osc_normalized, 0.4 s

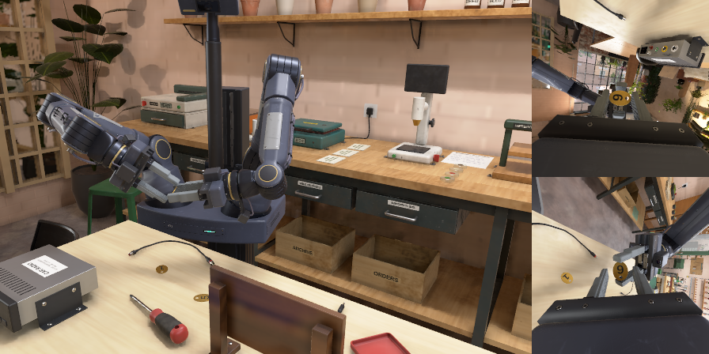R 481 96 191, -23 79 -57, -6 58 82, 44. L 475 113 183, 19 -97 -17, 97 21 -12, 39. Camera 1319 574 516, -92 -27 -30, -28 96 1

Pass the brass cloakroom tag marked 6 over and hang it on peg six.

[0.045, -0.281, 0.156, 0.000, 0.000, 0.000, 0.21, 0.081, 0.109, -0.018, 0.097, -0.015, 0.079, 0.34]
